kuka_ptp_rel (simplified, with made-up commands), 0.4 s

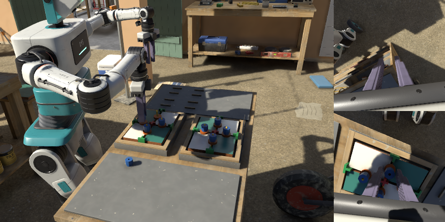R joints 84 38 -84 116 -93 94 -100, 389 -125 74, 0 1 -100, 4 100 1, 36. L joints 102 82 -93 113 95 -97 -6, 377 411 126, 0 0 -100, 60 80 0, 29. Torso joints 369. Camera 556 -1146 659, -6 87 -48, 100 4 -4

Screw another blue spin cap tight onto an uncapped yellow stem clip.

R: PTP_REL {A1 0.16, A2 -0.25, A3 -0.19, A4 0.00, A5 -0.08, A6 0.21, A7 -32.39}
